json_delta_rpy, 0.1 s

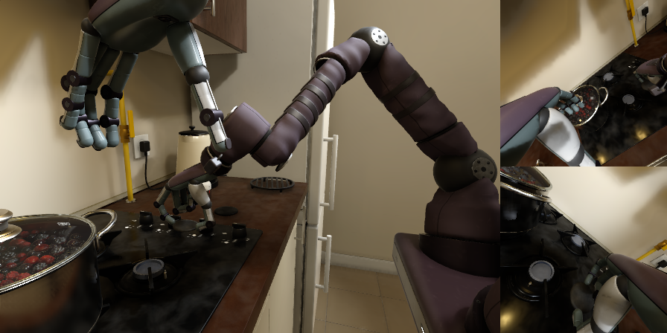R 631 58 60, 7 0 -100, 100 0 7, 29, tips 15 12 123, 15 74 125, 7 37 66, -9 37 57, -23 36 52. L 509 302 282, 0 0 -100, -100 0 0, 114, tips 15 24 137, 21 -109 141, 4 -109 141, -13 -110 136, -28 -111 118. Camera 336 550 314, 29 -93 -21, -95 -30 0

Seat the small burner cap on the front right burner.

{"right": {"position": {"x": 3.9, "y": 7.2, "z": 0.1}, "rotation": {"roll": 0.0, "pitch": -0.4, "yaw": 0.0}, "grip": 0.12}}
